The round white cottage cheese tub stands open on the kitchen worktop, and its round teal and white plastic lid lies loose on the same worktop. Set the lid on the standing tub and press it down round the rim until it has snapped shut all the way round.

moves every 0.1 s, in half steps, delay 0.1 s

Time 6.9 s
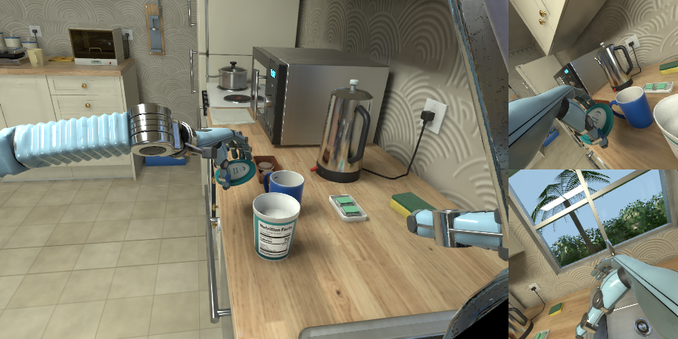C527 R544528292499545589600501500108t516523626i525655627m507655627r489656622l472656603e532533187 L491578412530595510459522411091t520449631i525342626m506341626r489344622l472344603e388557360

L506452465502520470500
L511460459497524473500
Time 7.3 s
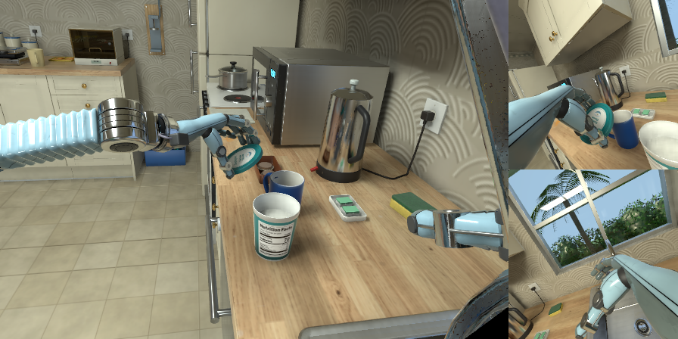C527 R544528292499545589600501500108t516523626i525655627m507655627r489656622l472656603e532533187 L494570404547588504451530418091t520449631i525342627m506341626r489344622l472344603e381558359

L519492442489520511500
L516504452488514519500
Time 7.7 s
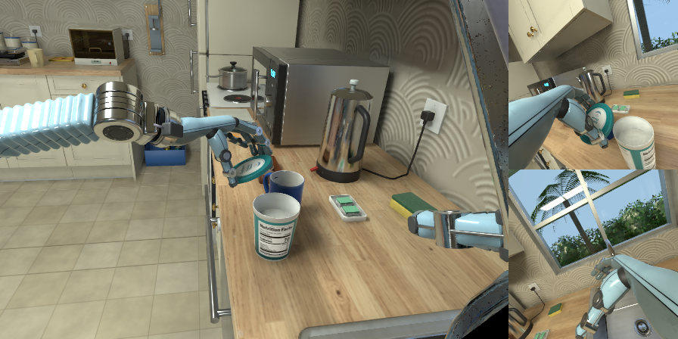C527 R544528292500545589600501500108t516523626i525655627m507655627r489656622l472656603e532533187 L498569392540591491439519423091t520449631i525342627m506341626r489344622l472344603e381553359

L504502486497504508500
hold
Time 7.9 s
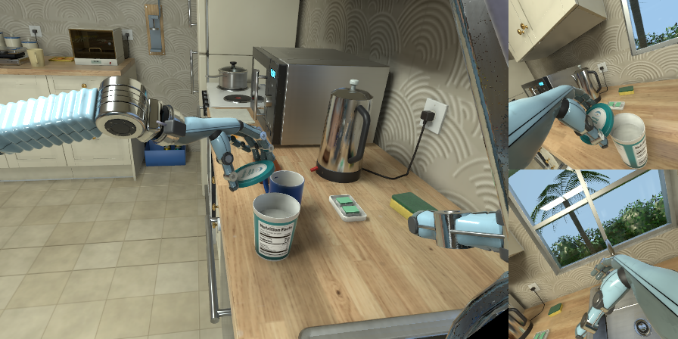C527 R544528292500545589600501500108t516523626i525655627m507655627r489656622l472656603e532533187 L498570389535593488436515424091t520449631i525342627m506341626r489344622l472344603e384551360

L500500498500500502500
hold
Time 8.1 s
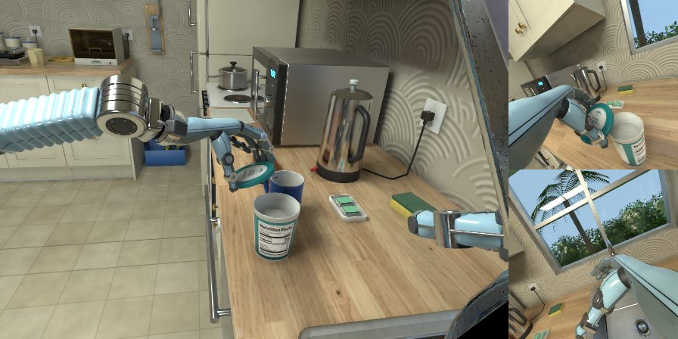C527 R544528292500545589600501500108t516523626i525655627m507655627r489656622l472656603e532533187 L498570389535593488436514424091t520449631i525342627m506341626r489344622l472344603e384551360

hold
L500498500
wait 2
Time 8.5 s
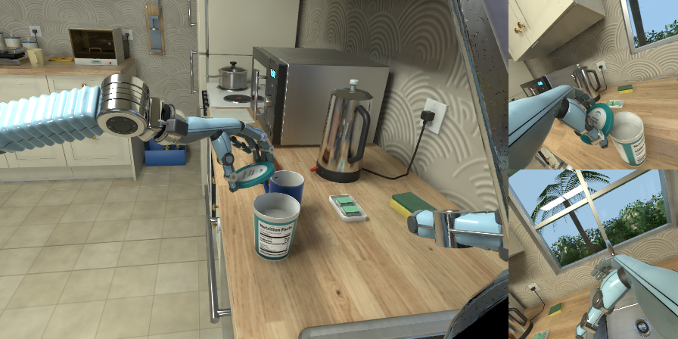C527 R544528292500545589600501500108t516523626i525655627m507655627r489656622l472656603e532533187 L498570389534593488436514424091t520449631i525342627m506341626r489344622l472344603e384551360

L513502490497502506500
L529506479492502513500
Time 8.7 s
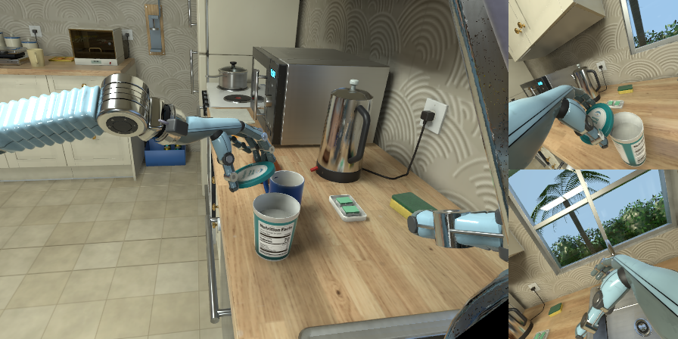C527 R543528292499545589600501500108t516523626i525655627m507655627r489656622l472656603e532533187 L499570388533594487436512425091t520449631i525342627m506341626r489344622l472344603e386550360

L539510475490500519500
L544512473491500521500
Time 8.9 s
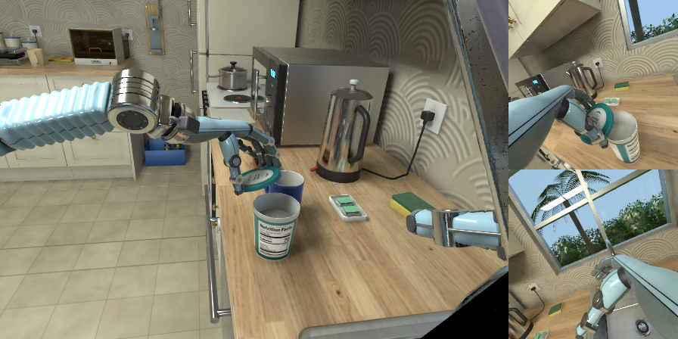C527 R544528292500545589600501500108t516523626i525655627m507655627r489656622l472656603e532533187 L502571386528595484435507424091t520449631i525342627m506341626r489344622l472344603e389550360

L537516474496500518500
L527520479498500514500
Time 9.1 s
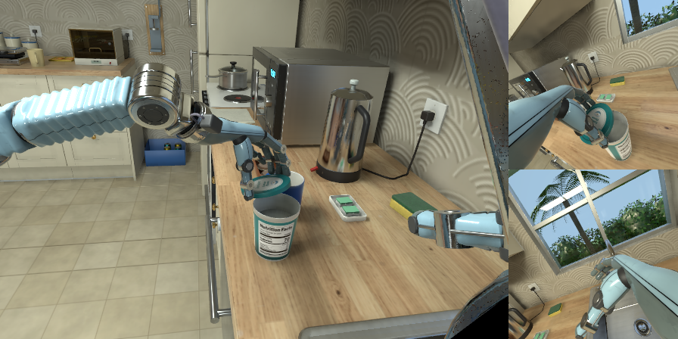C527 R544528292500545589600501500108t516523626i525655627m507655627r489656622l472656603e532533187 L507572383520596481435499424091t520449631i525342627m506341626r489344622l472344603e397548360

L516520488503500508500
L509518493505500505500
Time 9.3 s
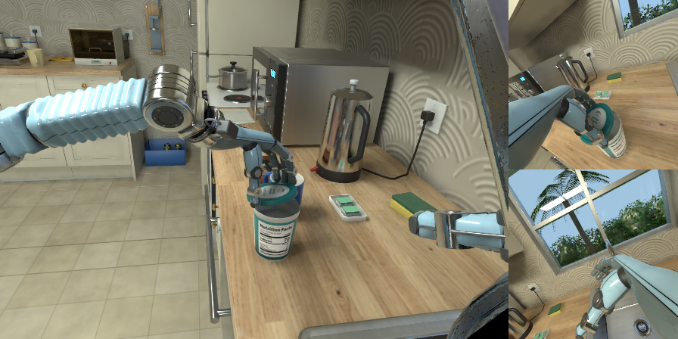C527 R544528292500545589600501500108t516523626i525655627m507655627r489656622l472656603e532533187 L509575381516597481435496424091t520449631i525342627m506341626r489344622l472344603e402548360

L507512491504500502500e506496499
L509504491
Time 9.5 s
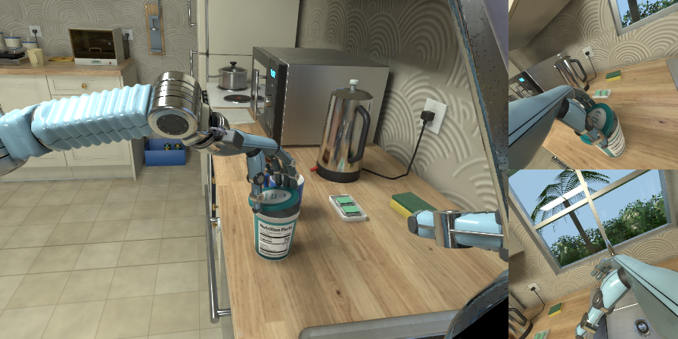C527 R544528292500545589600501500108t516523626i525655627m507655627r489656622l472656603e532533187 L510577380514598483435496424091t520449631i525342627m506341626r489344622l472344603e404548359

L511500489502500502500
L511500489
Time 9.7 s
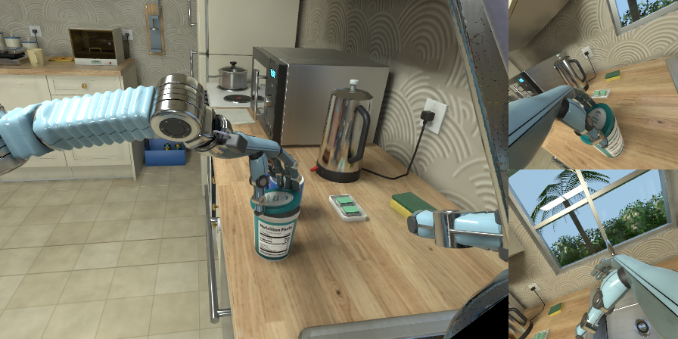C527 R544528292500545589600501500108t516523626i525655627m507655627r489656622l472656603e532533187 L511577379514598483435496424091t520449631i525342627m506341626r489344622l472344603e405547359

L511502489503500504500
L509502491509500509500
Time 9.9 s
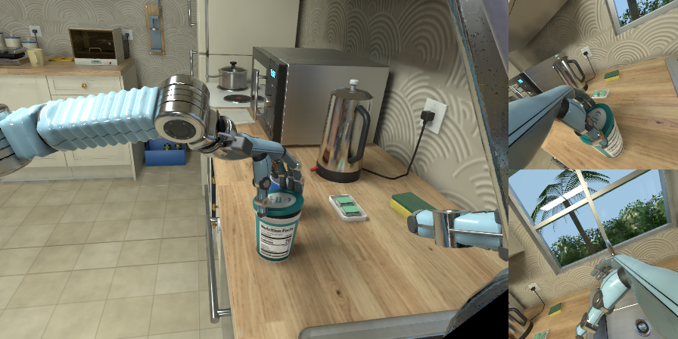C527 R544528292500545589600501500108t516523626i525655627m507655627r489656622l472656603e532533187 L512577378513598484435496424091t520449631i525342627m506341626r489344622l472344603e406547359

L509504491511500511500
L507504491509500511500
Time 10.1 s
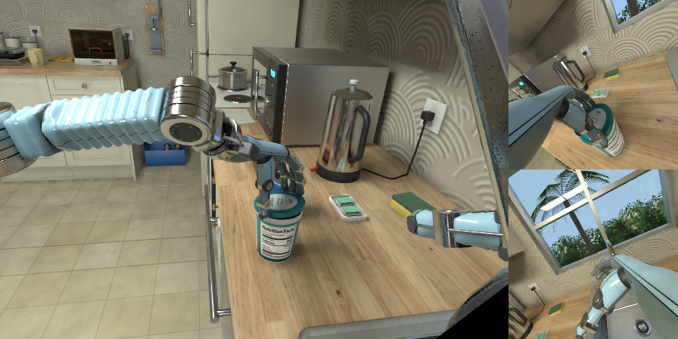C527 R544528292500545589600501500108t516523626i525655627m507655627r489656622l472656603e532533187 L513578377508599489435496424091t519449631i525342627m506341626r489344622l472344603e410546358

L505504495509500509500
L505504495509500509500
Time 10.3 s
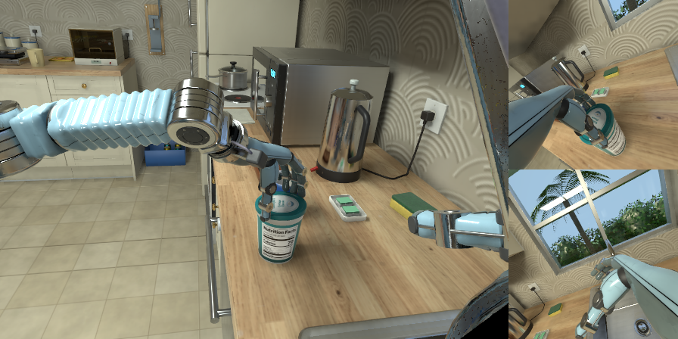C527 R544528292500545589600501500108t516523626i525655627m507655627r489656622l472656603e532533187 L514578377505599491435496424091t519449631i525342627m506341626r489344622l472344603e411545358

L504506497507500509500
L502506496507502509500
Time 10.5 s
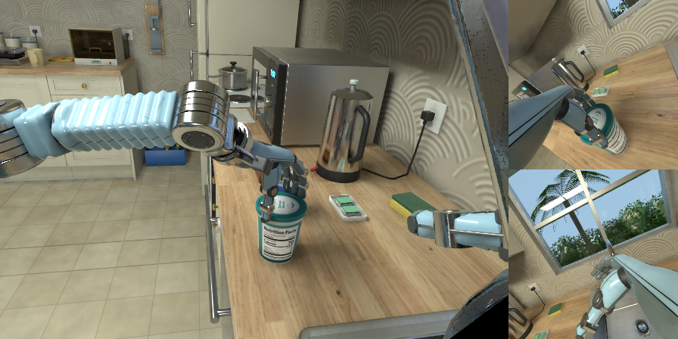C527 R544528292500545589600501500108t516523626i525655627m507655627r489656622l472656603e532533187 L514579377501600494436496423091t519449631i525342627m506341626r489344622l472344603e413545357

hold
L500502498
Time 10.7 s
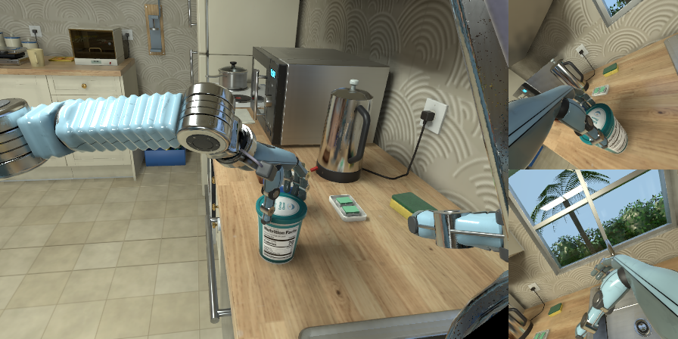C527 R544528292500545589600501500108t516523626i525655627m507655627r489656622l472656603e532533187 L514579377498600497435496424091t519449631i525342627m506341626r489344622l472344603e415544357

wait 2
Lt499507500i501492496m500494499r499494498
Lm499491497r499493497
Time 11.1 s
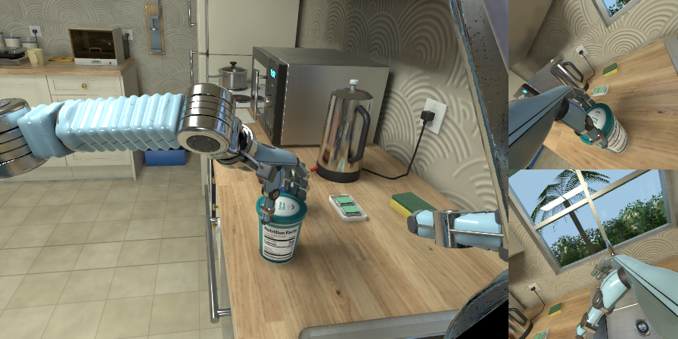C527 R544528292500545589600501500108t516523626i525655627m507655627r489656622l472656603e532533187 L514580376498600497435496424091t519449631i525342627m506341626r489344622l472344603e415544356

Lt499509500i500491496m499491497r499494498
Lt498511499i500494497r499495499
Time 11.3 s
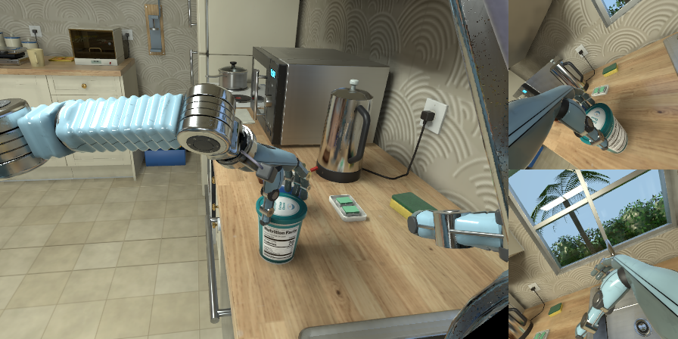C527 R544528292500545589600501500108t516523626i525655627m507655627r489656622l472656603e532533187 L514580376498600496435496424101t519453631i526336624m506337625r488339621l472344603e415544356

Lt498511499m501498501
Lt498511498i500499499m501500502r500496499
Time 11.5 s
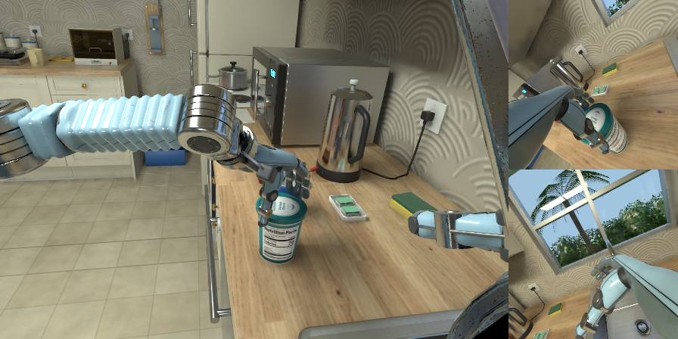C527 R544528292500545589600501500108t516523626i525655627m507655627r489656622l472656603e532533187 L514580376498600496435496424108t518461630i526332622m505332623r487335620l472344603e415544356

Lt499511498m501500502r500496499
Lt499511498m500498501
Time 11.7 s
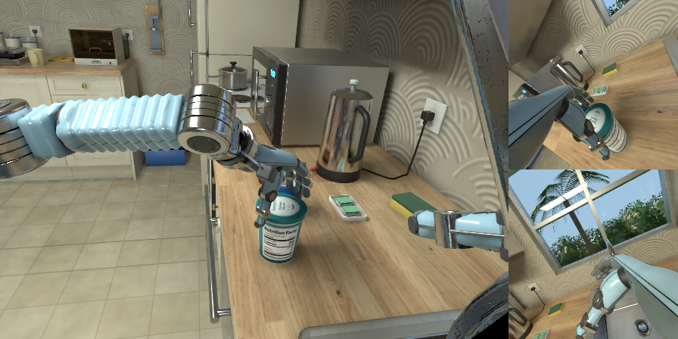C527 R544528292500545589600501500108t516523626i525655627m507655627r489656622l472656603e532533187 L514580376498600496435496424108t517466629i526331621m506331624r487334620l472344603e415544356

Lt499510497
Lt500503499m500497500
